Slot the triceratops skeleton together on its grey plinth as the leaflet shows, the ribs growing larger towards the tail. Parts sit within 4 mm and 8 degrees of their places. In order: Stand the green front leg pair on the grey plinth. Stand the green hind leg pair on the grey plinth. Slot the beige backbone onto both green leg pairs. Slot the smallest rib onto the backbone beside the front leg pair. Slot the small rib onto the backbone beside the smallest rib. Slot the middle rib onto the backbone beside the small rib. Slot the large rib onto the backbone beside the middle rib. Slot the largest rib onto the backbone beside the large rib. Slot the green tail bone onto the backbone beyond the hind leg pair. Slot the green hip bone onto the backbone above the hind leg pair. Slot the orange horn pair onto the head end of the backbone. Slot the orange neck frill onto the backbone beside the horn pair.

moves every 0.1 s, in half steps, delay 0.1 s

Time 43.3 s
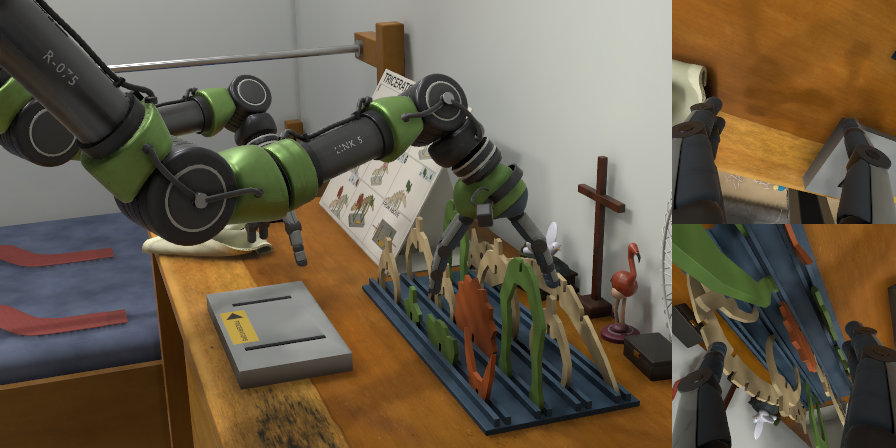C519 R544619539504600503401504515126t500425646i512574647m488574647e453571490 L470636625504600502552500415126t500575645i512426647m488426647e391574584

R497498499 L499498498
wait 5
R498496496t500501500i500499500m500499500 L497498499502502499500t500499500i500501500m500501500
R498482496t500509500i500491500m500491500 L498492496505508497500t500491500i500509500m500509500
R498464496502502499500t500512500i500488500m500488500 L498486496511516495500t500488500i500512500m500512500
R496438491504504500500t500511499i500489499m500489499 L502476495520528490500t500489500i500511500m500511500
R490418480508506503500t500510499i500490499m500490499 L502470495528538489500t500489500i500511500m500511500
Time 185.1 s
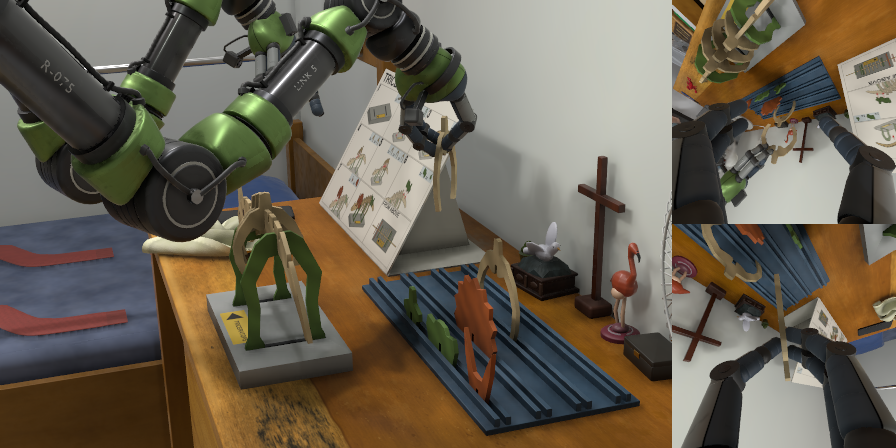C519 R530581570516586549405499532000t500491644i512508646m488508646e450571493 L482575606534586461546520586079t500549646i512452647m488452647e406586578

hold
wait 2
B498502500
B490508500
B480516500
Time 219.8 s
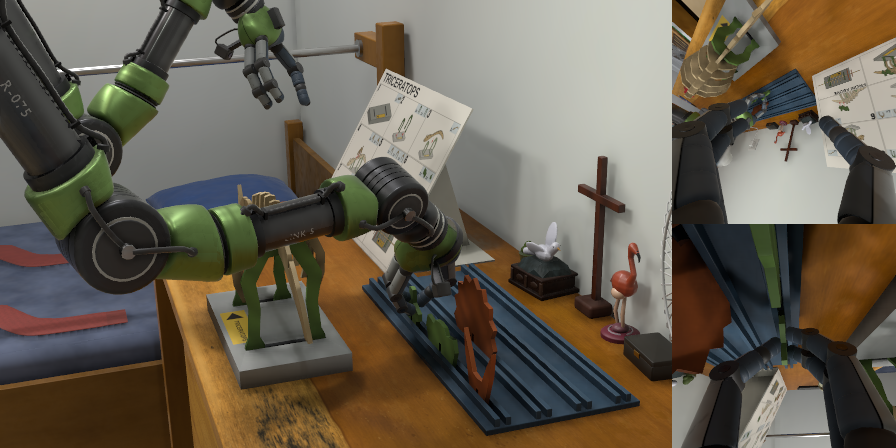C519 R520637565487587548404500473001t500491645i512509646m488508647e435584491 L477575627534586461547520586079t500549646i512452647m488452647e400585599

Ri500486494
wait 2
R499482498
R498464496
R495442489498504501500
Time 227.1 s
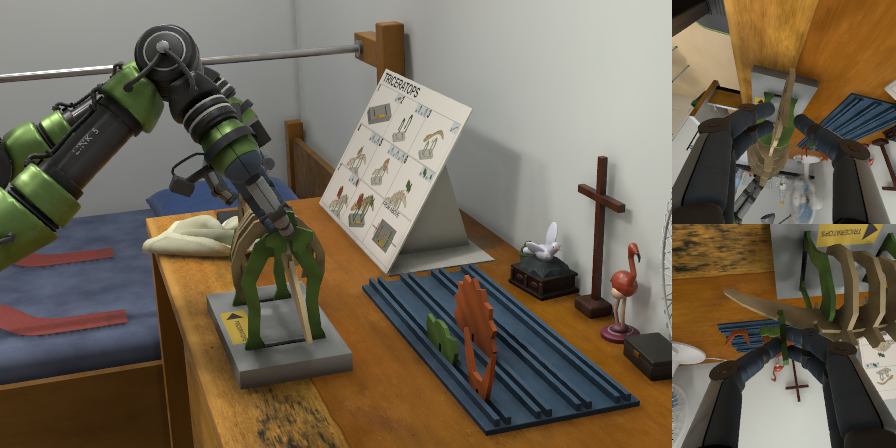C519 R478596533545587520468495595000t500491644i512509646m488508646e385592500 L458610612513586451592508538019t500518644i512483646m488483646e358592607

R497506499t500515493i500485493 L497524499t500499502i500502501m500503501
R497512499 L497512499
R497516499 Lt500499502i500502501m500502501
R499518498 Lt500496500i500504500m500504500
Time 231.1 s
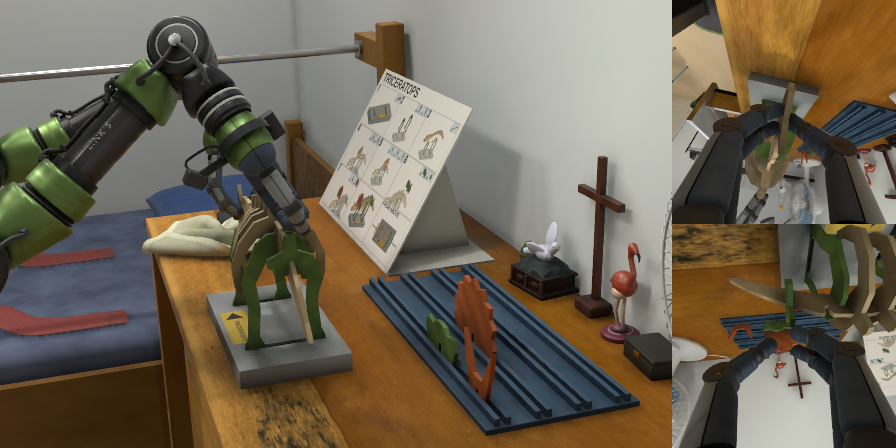C519 R482594531545587520468495595015t500484646i512515646m488515646e388592502 L457615612513586451592508538000t500508645i512493646m488489646e356592606

R498512501i500500501
R498514501
R498514501i500501501
R497512499i500502501
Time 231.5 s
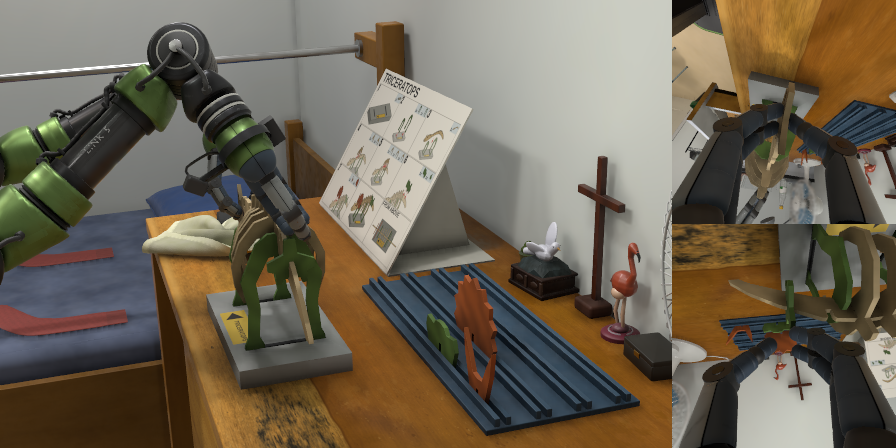C519 R482596531545587520468495595014t500484646i512514646m488515646e387592501 L457615612513586451592508538000t500508645i512493646m488489646e356592606

hold
Ri500503502
hold
Lt500483491m500516493
Ri500504502
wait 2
Ri500505503 Lt500491496i500508497m500508497
Lt500499500i500501500m500501500
Lt500501500i500499500m500499500
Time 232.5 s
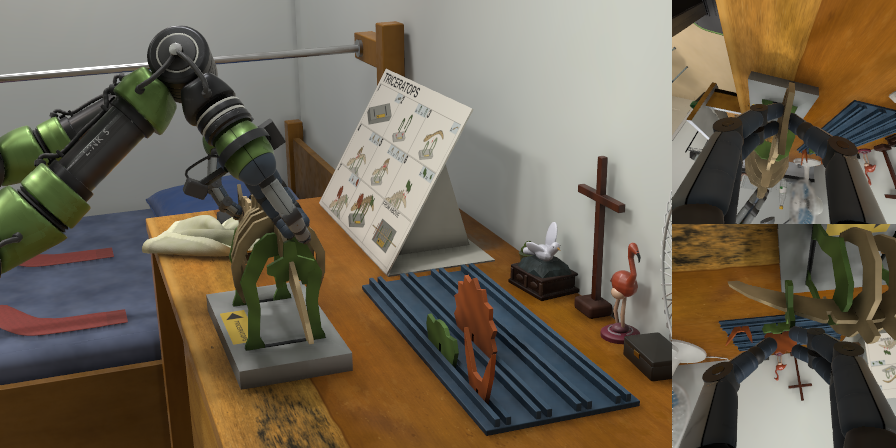C519 R482596531545587520468494595014t500484646i512514646m488515646e387592501 L457615612513586451592507538003t500510645i512492647m488489647e356592606

Ri500506503 Lt500502500i500497500m500497500
Lt500503499i500496499m500496499
Lt500508500i500491500m500492500
Ri500507502 Lt500509500m500494500
Ri500507502 Lt500506500m500497500
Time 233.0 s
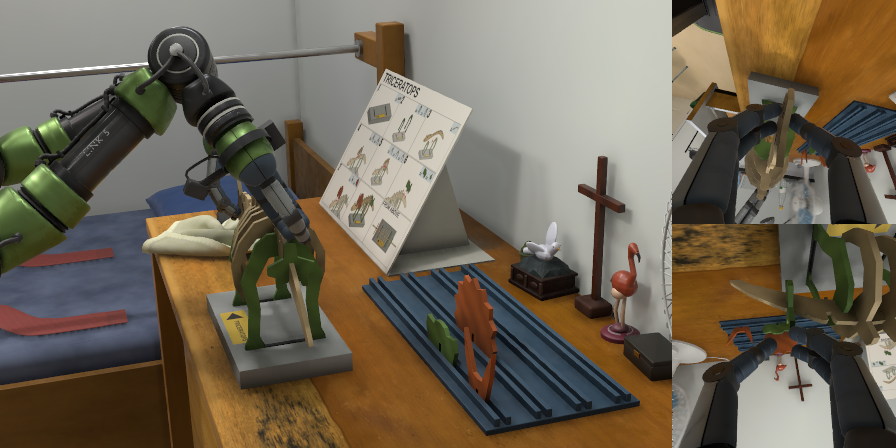C519 R482597531545587520468494595014t500484646i512514647m488515646e387592501 L457615612513586451592508538014t500516645i512486646m488483646e356592606

Lt500503500i500497500
Ri500507502
R499496503 L499492498
R499480503498498501500 L499478498
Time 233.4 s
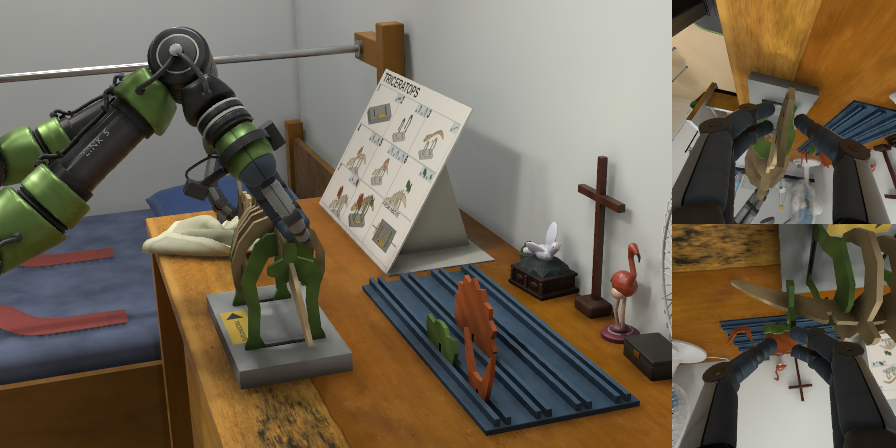C519 R482597531545587520468495595014t500484646i512515646m488515646e387592501 L457615612513586451592508538021t500520645i512481646m488481646e356592606

R507468514497488504500i500507502 L500462500
R521464530496472506500i500501501 L498452501
R533476546494454510500t500497500i500499499m500503500 L498444501500498500500
R545490561492440511500i500498498 L496434502498496501500
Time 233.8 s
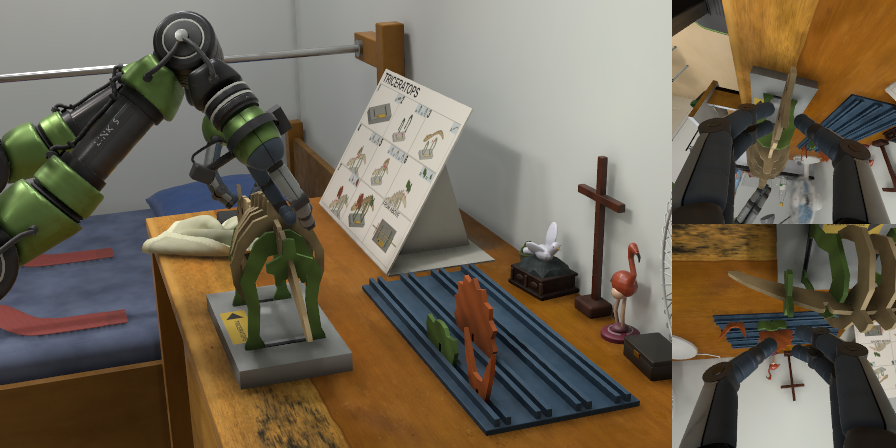C519 R484592534540589523459495591017t500484646i512520648m488515646e391592503 L458609612513586451592507539022t500520645i512481646m488481646e358592607

R548506568490432511500i500498498 L500424518496486506500t500509500i500491500m500491500
R551516573491426509500 L505414547494472512500t500518500i500482500m500482500
R547524570492428506500 L509414578494458514500t500524500i500476500m500476500
R541528567495434504500 L509418602494450512500t500521500i500478500m500478500
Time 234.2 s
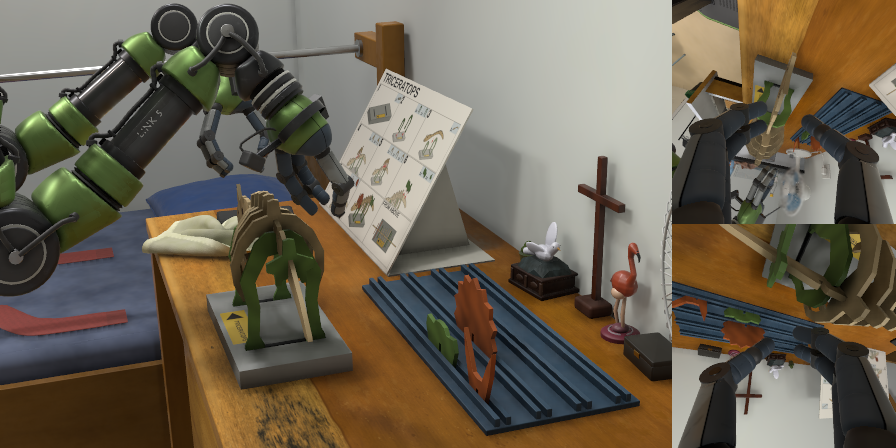C519 R493594547521593531424496564020t500481646i512518646m488518646e404589509 L459594619516586451585513551053t500536645i512466647m488466647e367591610

R531526556497446504500 L505426617496448511500i500486500m500486500
R521524543499458503500 L498430625499448507500
R511516528500472500500 L494434621498450505500
L490440609499454503500
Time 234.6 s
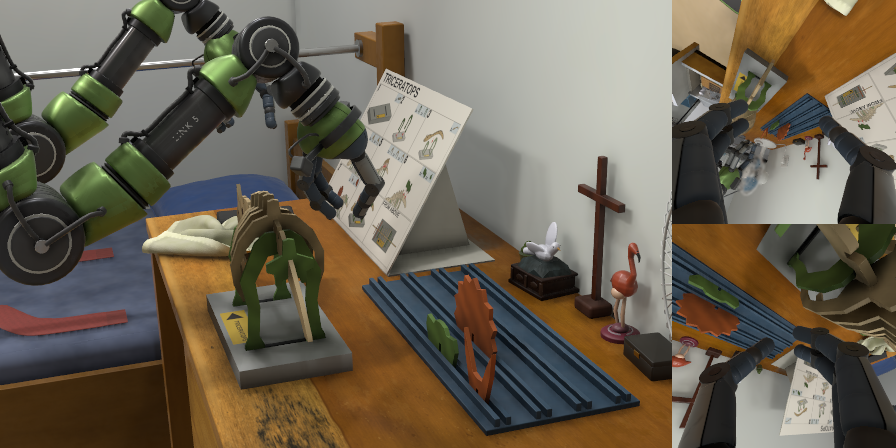C519 R498599556510594534409495541020t500481646i512518646m488518646e408588511 L460583639526586456565518574079t500549645i512452647m488452647e377588619

L490450589499460503500
L492462566499468503500
L495476540499478503500
L496486520
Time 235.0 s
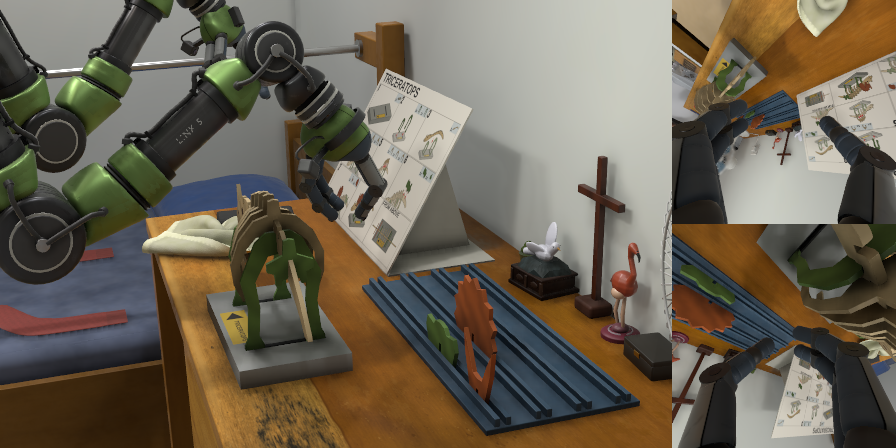C519 R498599557510593534408495539020t500481646i512518646m488518646e408588511 L459576652533586460550520584080t500549645i512452647m488452647e381586624

hold
hold
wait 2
L499500498
B501497500
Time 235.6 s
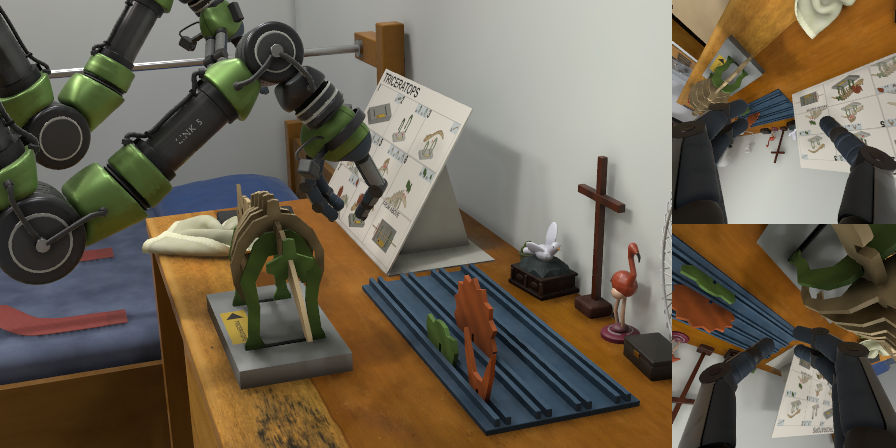C519 R498599557510593534408495539020t500481646i512518646m488518646e408588511 L458575654534586461547520586080t500549645i512452647m488452647e382585625

B503487500
B505474500
B508460500
R504502485503500501500 B510450500
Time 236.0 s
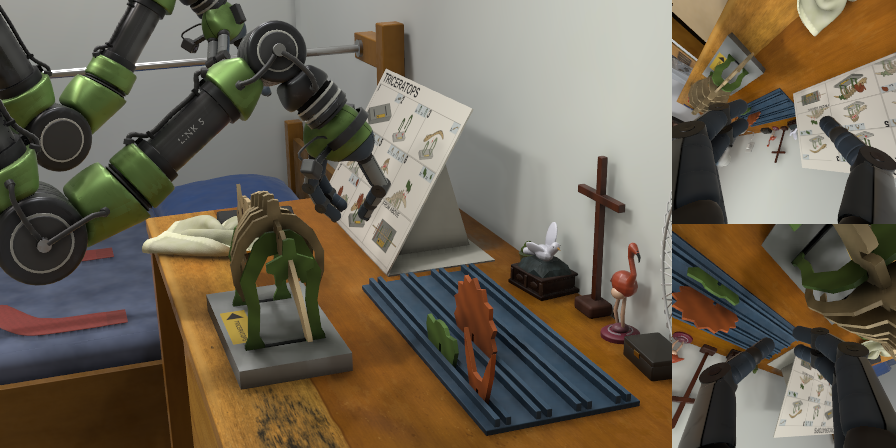C519 R500599554510594534408496539020t500481646i512518646m488518646e411588506 L460575651534585461547520586080t500549645i512452647m488452647e384585620

B512443500
R501500493 B513440500
B513441500
B511445500
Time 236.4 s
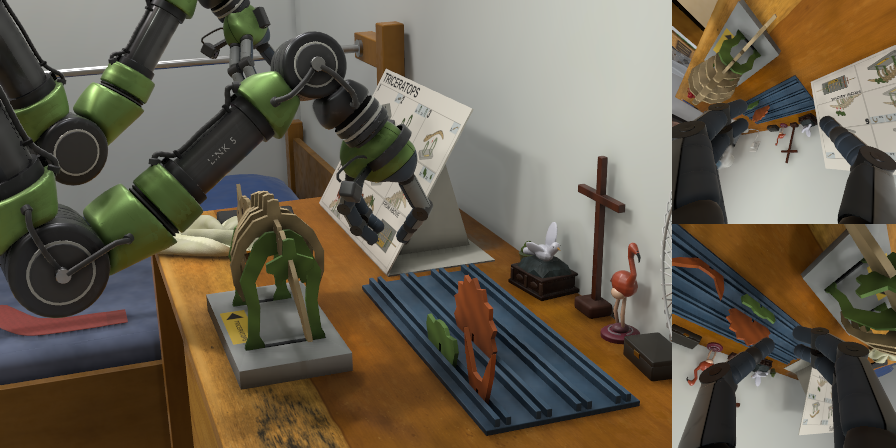C519 R512599530510593535408495539020t500481646i512518646m488518646e422588485 L472575626534586462547520586080t500549645i512452647m488452647e396585599

B510453500
B508464500
B505476500
B502489500
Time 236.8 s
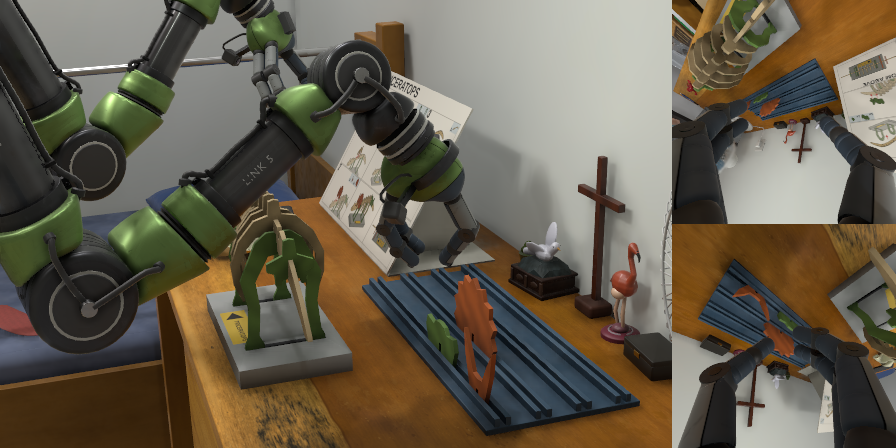C519 R522599511510593535408495539020t500481646i512518646m488518646e432588466 L482575608534586462547520586080t500549645i512452647m488452647e405585580

hold
hold
hold
hold
